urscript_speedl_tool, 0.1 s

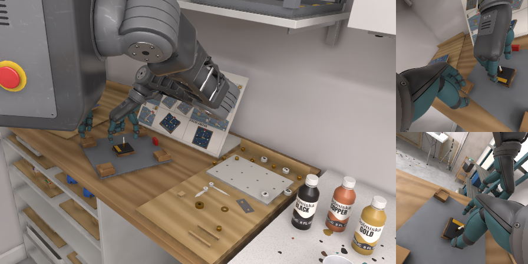R -221 558 1036, 2 100 -2, -87 0 -49, 47, tips 15 4 124, 15 88 125, 7 43 71, -10 40 63. L -344 527 1015, 0 100 0, 2 0 -100, 30, tips 15 -24 124, 24 -69 125, 6 -69 125, -10 -40 66. Base. Camera 1522, 3 45 89, 100 -6 0

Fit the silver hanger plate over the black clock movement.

speedl(in_tool([0.082, -0.042, -0.112, -0.09, 0.00, 0.60]), a=5) # right
rq_move(136) # right
set_thumb([0.000, 0.000, 0.000]) # right
set_index([0.000, 0.000, 0.000]) # right
set_middle([0.000, 0.000, 0.000]) # right
set_ring([0.000, 0.000, 0.000]) # right
speedl(in_tool([0.000, 0.000, 0.000, 0.00, 0.00, 0.00]), a=5) # left
rq_move(176) # left
set_thumb([0.000, 0.000, 0.000]) # left
set_index([0.000, 0.000, 0.000]) # left
set_middle([0.000, 0.000, 0.000]) # left
set_ring([0.000, 0.000, 0.000]) # left
set_base([0.000, 0.000, 0.00])
